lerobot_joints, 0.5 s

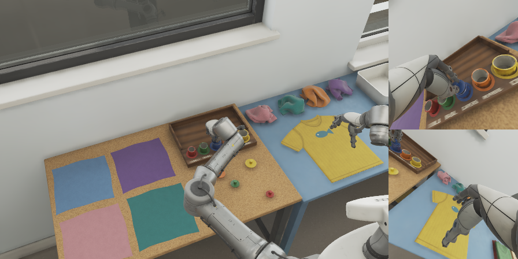R joints 42 71 -12 136 68 -100 58, 549 -330 207, 0 0 -100, 100 0 0, 104, tips 9 -10 133, 25 112 135, 7 113 135, -11 113 131. L joints 83 41 -79 80 55 -60 68, 838 122 90, 7 -4 -100, -100 0 -7, 0, tips 17 -40 134, 26 -63 136, 5 -47 133, -11 -47 60. Torso joints 566. Base. Camera -161 619 1338, 64 -25 -73, -38 -93 -2
{"right_j1.pos": 41.9, "right_j2.pos": 71.2, "right_j3.pos": -12.5, "right_j4.pos": 135.6, "right_j5.pos": 68.2, "right_j6.pos": -99.9, "right_j7.pos": 58.3, "right_grip.pos": 100, "right_thumb_x.pos": 8.8, "right_thumb_y.pos": -10.0, "right_thumb_z.pos": 133.1, "right_index_x.pos": 24.9, "right_index_y.pos": 112.2, "right_index_z.pos": 134.9, "right_middle_x.pos": 6.5, "right_middle_y.pos": 112.7, "right_middle_z.pos": 135.3, "right_ring_x.pos": -11.4, "right_ring_y.pos": 113.1, "right_ring_z.pos": 131.3, "left_j1.pos": 82.6, "left_j2.pos": 41.5, "left_j3.pos": -78.9, "left_j4.pos": 80.1, "left_j5.pos": 55.2, "left_j6.pos": -60.1, "left_j7.pos": 67.8, "left_grip.pos": 0, "left_thumb_x.pos": 16.9, "left_thumb_y.pos": -40.3, "left_thumb_z.pos": 134.2, "left_index_x.pos": 26.2, "left_index_y.pos": -62.6, "left_index_z.pos": 136.1, "left_middle_x.pos": 5.5, "left_middle_y.pos": -47.5, "left_middle_z.pos": 132.7, "left_ring_x.pos": -10.8, "left_ring_y.pos": -47.2, "left_ring_z.pos": 59.9, "t1.pos": 565.5, "forward.pos": 0.0, "left.pos": 0.0, "turn_left.pos": 0.0}

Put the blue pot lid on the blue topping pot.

{"right_j1.pos": 41.9, "right_j2.pos": 71.1, "right_j3.pos": -12.6, "right_j4.pos": 135.5, "right_j5.pos": 68.1, "right_j6.pos": -99.9, "right_j7.pos": 58.2, "right_grip.pos": 100, "right_thumb_x.pos": 8.8, "right_thumb_y.pos": -9.9, "right_thumb_z.pos": 133.1, "right_index_x.pos": 24.9, "right_index_y.pos": 112.2, "right_index_z.pos": 134.9, "right_middle_x.pos": 6.5, "right_middle_y.pos": 112.7, "right_middle_z.pos": 135.4, "right_ring_x.pos": -11.4, "right_ring_y.pos": 113.0, "right_ring_z.pos": 131.4, "left_j1.pos": 81.5, "left_j2.pos": 41.1, "left_j3.pos": -79.1, "left_j4.pos": 79.8, "left_j5.pos": 54.0, "left_j6.pos": -59.5, "left_j7.pos": 68.3, "left_grip.pos": 0, "left_thumb_x.pos": 17.8, "left_thumb_y.pos": -54.7, "left_thumb_z.pos": 129.8, "left_index_x.pos": 23.3, "left_index_y.pos": -49.2, "left_index_z.pos": 131.4, "left_middle_x.pos": 6.0, "left_middle_y.pos": -45.6, "left_middle_z.pos": 131.8, "left_ring_x.pos": -10.7, "left_ring_y.pos": -46.7, "left_ring_z.pos": 60.3, "t1.pos": 565.5, "forward.pos": 0.0, "left.pos": 0.0, "turn_left.pos": 0.0}
